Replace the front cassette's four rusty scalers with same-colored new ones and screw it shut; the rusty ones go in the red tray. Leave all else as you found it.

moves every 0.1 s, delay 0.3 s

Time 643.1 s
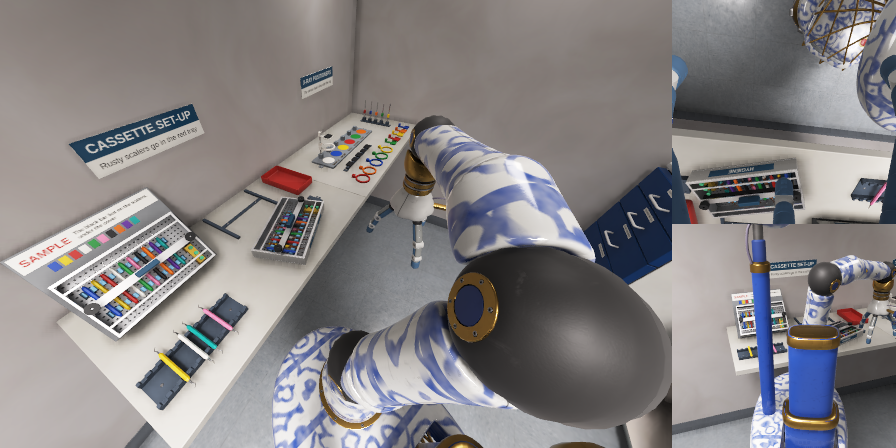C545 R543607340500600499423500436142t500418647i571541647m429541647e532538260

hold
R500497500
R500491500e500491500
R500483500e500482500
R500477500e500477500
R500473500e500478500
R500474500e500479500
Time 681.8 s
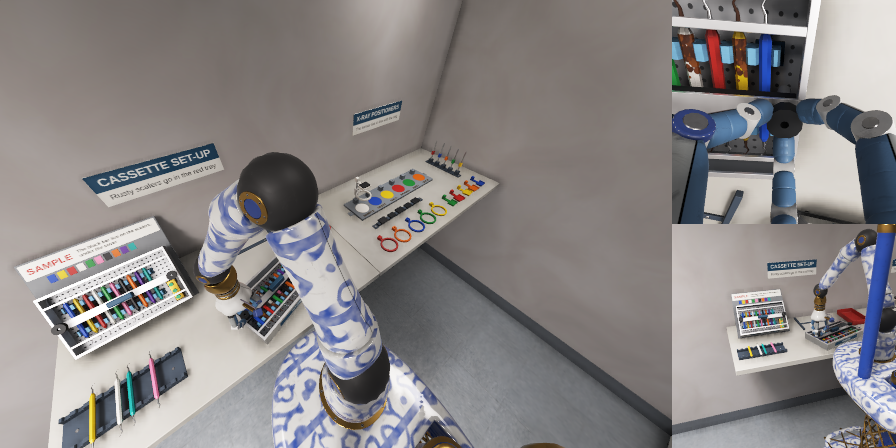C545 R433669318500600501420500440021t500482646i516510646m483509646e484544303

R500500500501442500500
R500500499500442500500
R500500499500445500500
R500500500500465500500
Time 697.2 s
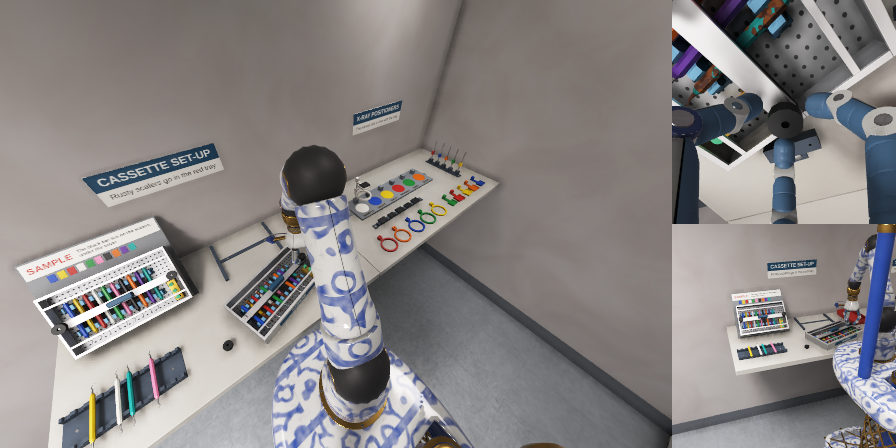C545 R470670373500600500536500593038t500473647i523513646m477514647e492550319

R500499500500558500500t500503500i498499500m503498500e488501495
R500499500500558500500t500505500i496498500m504497500
R500500500500558500500t500505500m504497500
R500500500500558501500t500505500i496498500m505497500
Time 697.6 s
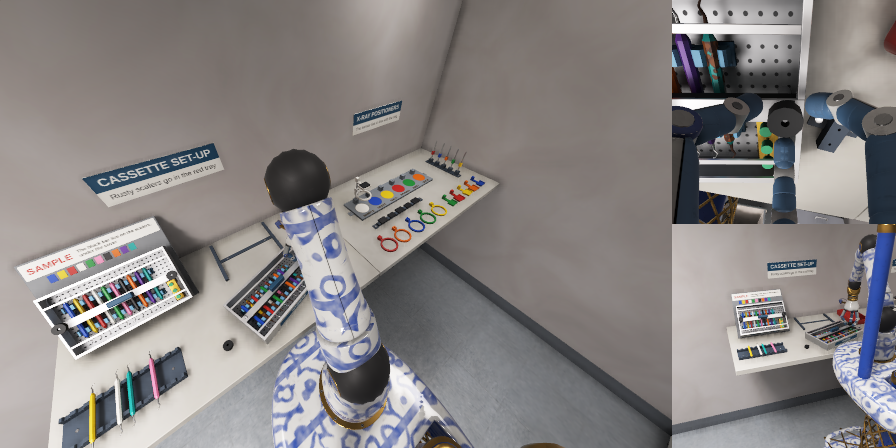C545 R470670373500600500593500536038t500473647i523513646m477514647e486550317

R500500500500554501500t500505500i496498500m505497500
R500500500500535500500t500502500i496498500m505497500
R500500500t500499500i496498500m503499500
Rt500505498i495497498m505496497
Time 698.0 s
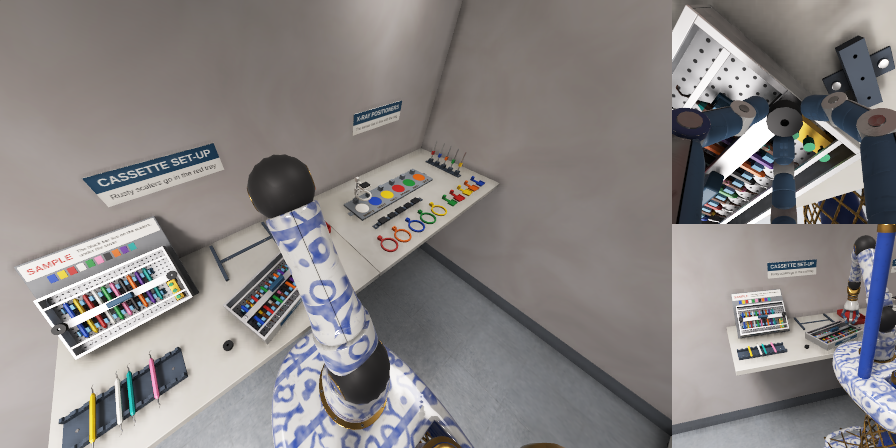C545 R470670373499600500589501454028t500479647i520511646m481511647e481551315

Rt500512495i487493493m513492492
Rt500518491i480489488m521488487
Rt500518491i479489487m521487486
R500499500500488500500i480489488
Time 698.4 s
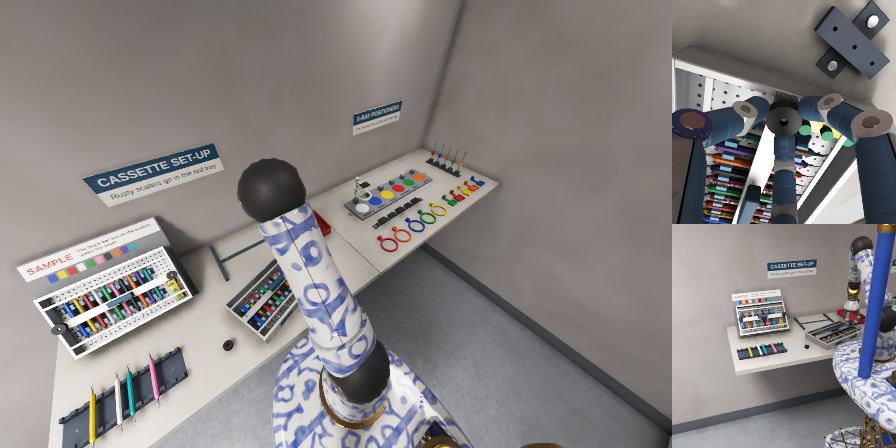C545 R470670373500600500571500429024t500480647i518510647m484509647e478552314

R501499500500465500500
R501499500500448500500m521488487
R501499500500442499500
R501499500501442499500
R500499501500442500500
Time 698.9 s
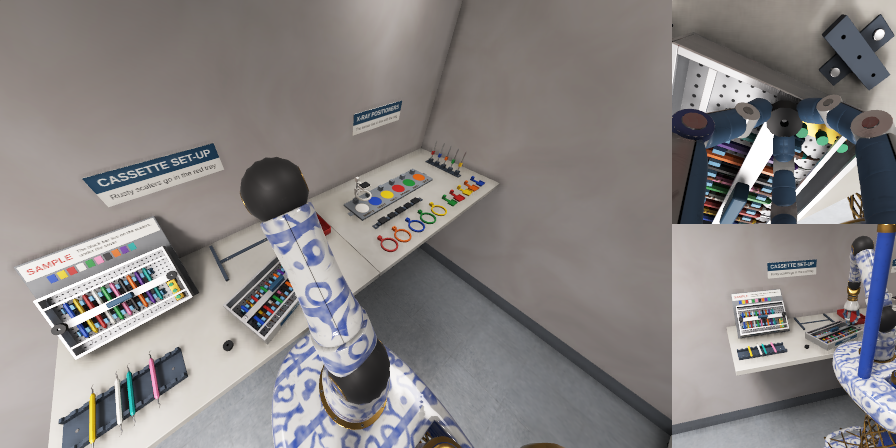C545 R470670373500600500584500446021t500481646i516510646m484508646e480552314

R500499501500442500500
R500499501500442500500
R500499500500441500500
R500499501500441500500e518500507
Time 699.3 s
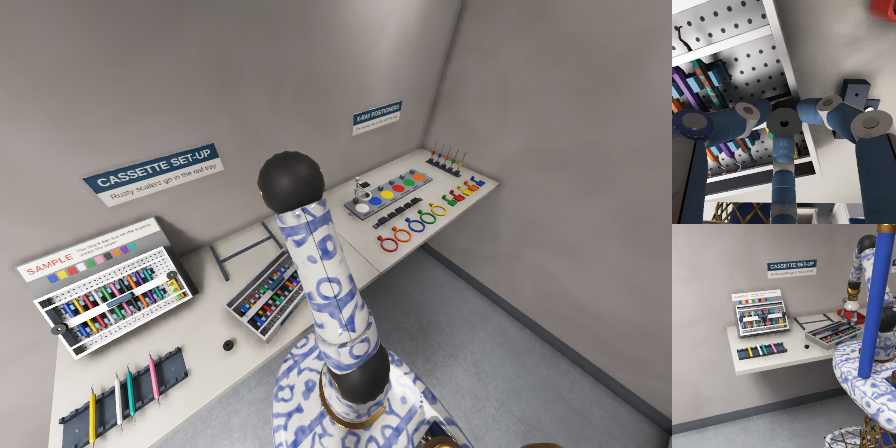C545 R470670373500600500596500527021t500481646i516510646m484509646e486551317

R499499500500441500500
R499499500500442500500i482487488
R499500500500442500500
R499499500500442500500
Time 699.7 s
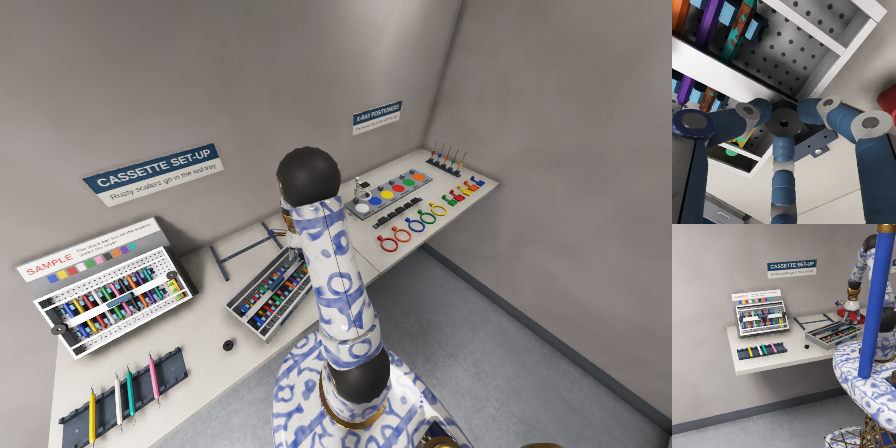C545 R470670373500600500543500590021t500481646i516510646m484509646e492550319

R499499500500442500500
R499500499500442500500
R499499499501442500500
R499499499501441500500
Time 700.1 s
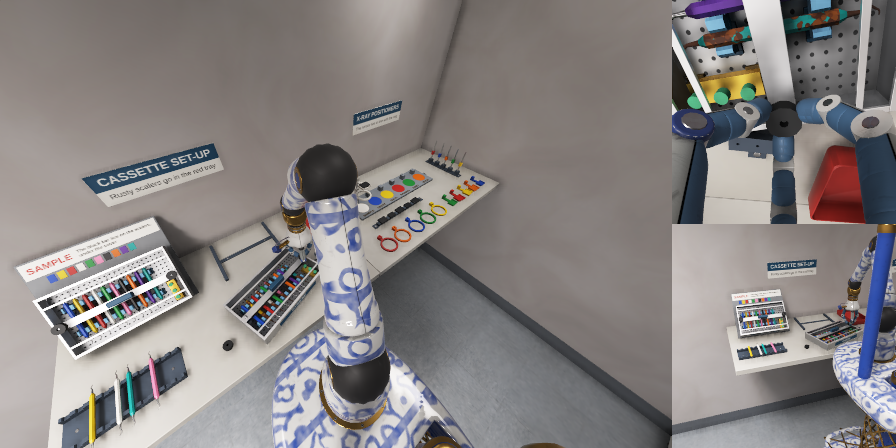C545 R470669373500600500461500592021t500481646i516510646m484509646e498550322

R499500499500441500500e518504508
R499500498500442500500
R499499498500442500500
R499500498500442499500
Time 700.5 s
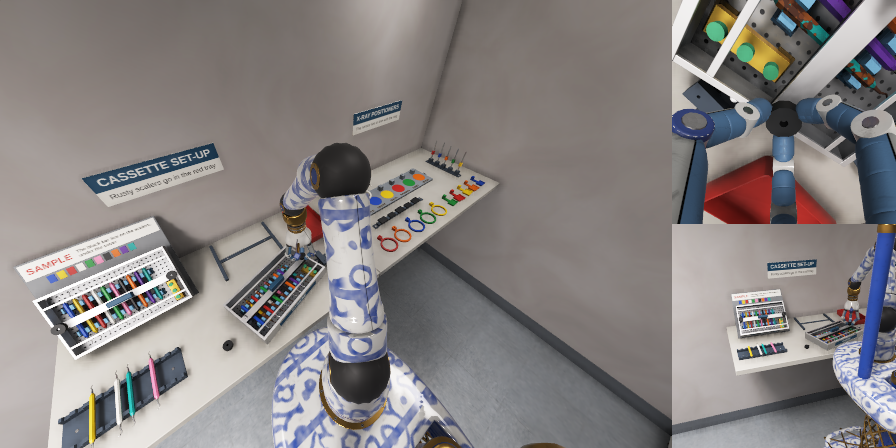C545 R470669373500600501405499532021t500481646i516510646m484509646e504551324

R499500498500442499500
R500500498500442500500
R500500497500441500500
R500500497500442500500
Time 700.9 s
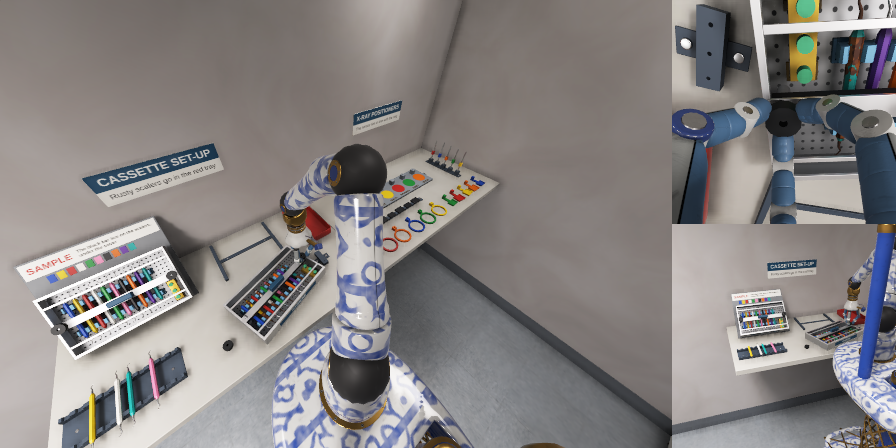C545 R470669373500600500413500450021t500481646i516509645m484508646e511554327

R500500498499455500500t500509496i491494495m511494494e517509508
R500500498499478500500t500501500i499500500m500500501
R500500498500508500500t500499500i500501500m499501500
R500500499500536500500t500499500i501501500m499501500
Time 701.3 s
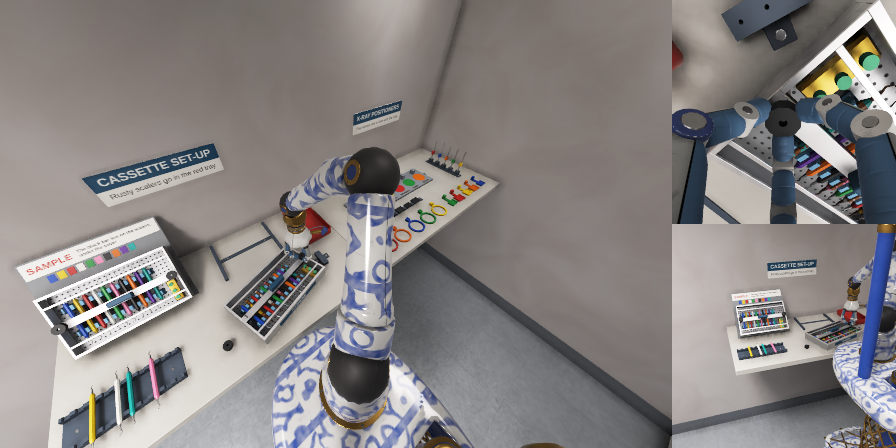C545 R470669373500600501479501402021t500480646i517509645m485508646e518556330

R500500500499553500500t500499499i501501499m498501499
R501500500499558500500t500499499i502502499
R501500500500558500500t500496499i505503500m493504500
R500500500500558500500i504503501m494504500
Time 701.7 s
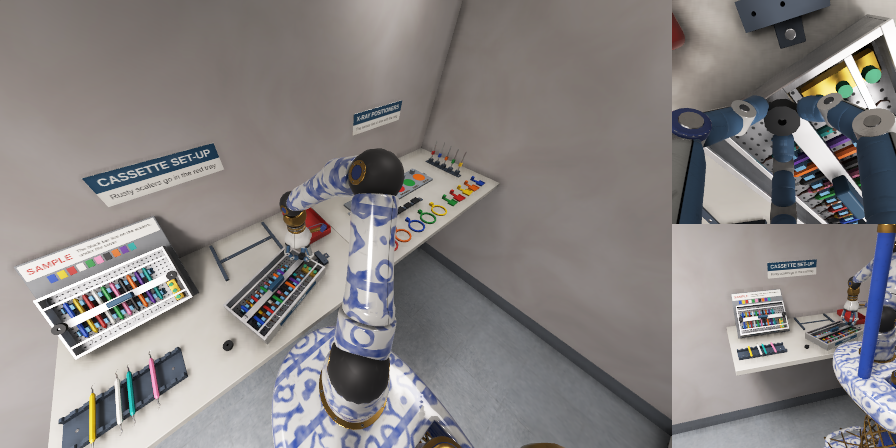C545 R470669373500600501477501403026t500478647i518509646m483509647e518556330

R500499500500558500500t500497500m496503500
R500499500500558500500
R500500500500558501500
R500500500500558501500e488497495
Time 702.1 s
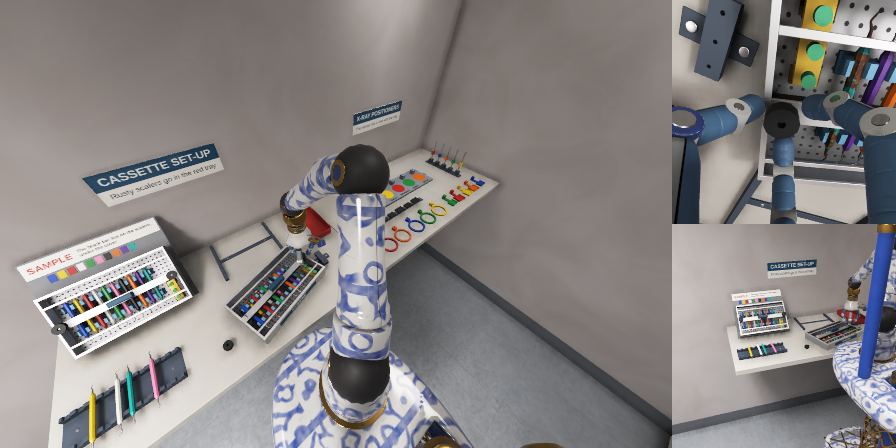C545 R470669373500600500412500453035t500474646i522512646m478512646e510553327

R500499500499558500500
R500499500499558500500
R500500501500558500500
R500500500500558500500
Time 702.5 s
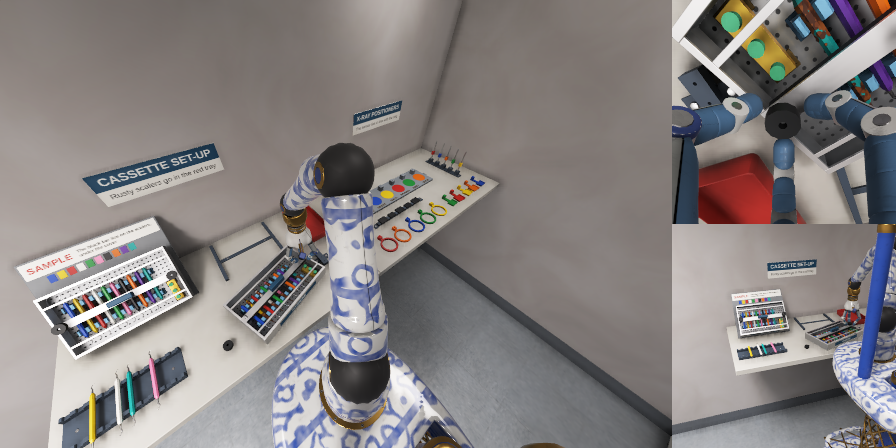C545 R470669373499600501406499534037t500473646i522513646m477513646e504551324

R500499500500558501500
R500499500500558501500
R501500500500558500500
R500500500500558500500
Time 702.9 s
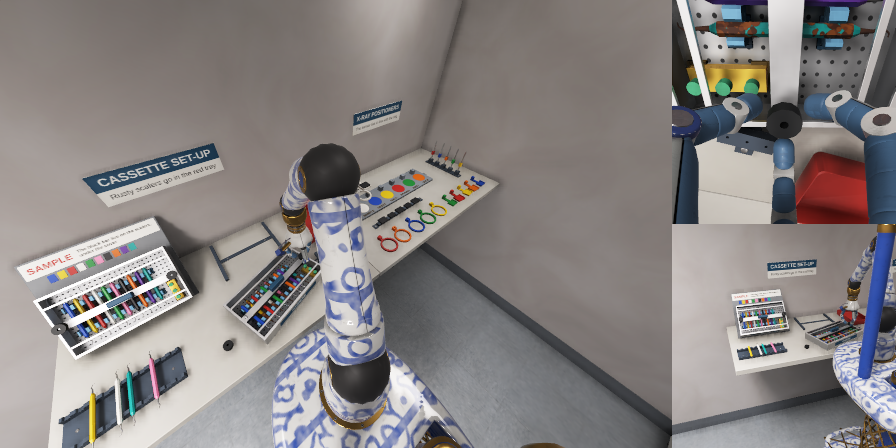C545 R470669373500600500463500593037t500473646i522513646m477513646e498550322

R500500500500558500500
R500500500500558500500
R500500500500557500500e489501495
R500500500500557501500
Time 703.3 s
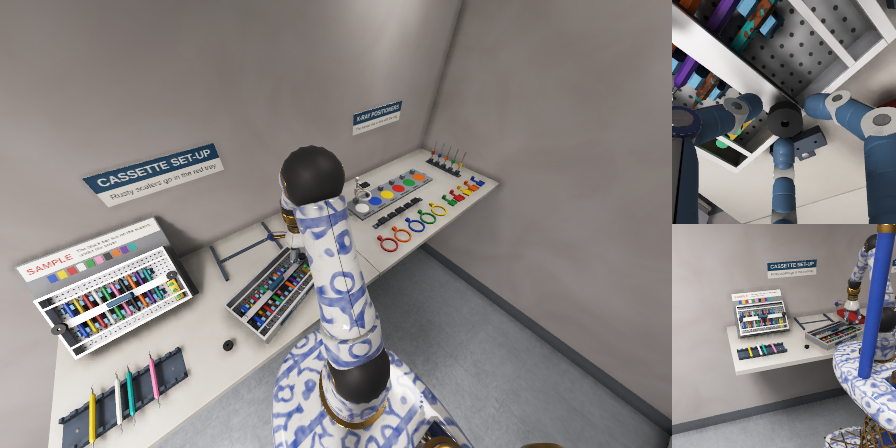C545 R470669373500600500545500589037t500473646i522513646m477513646e492550319

R501499500500558501500t500504500i497498500m504498500
R500499500500558500500
R500500500500558500500t500504500i496498500
R500500500500558500500t500504500i496498500m504498500
